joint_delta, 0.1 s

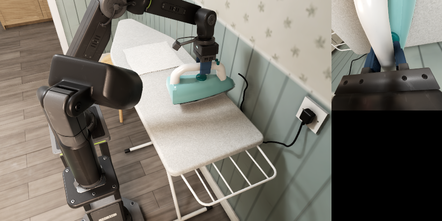R joints -8 30 85 -10 69 22, 486 -14 1031, -3 -17 -99, 17 97 -17, 29. Camera 37 -702 1599, 28 66 -70, 92 -39 0

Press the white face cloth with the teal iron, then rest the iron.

R579493504492476346471
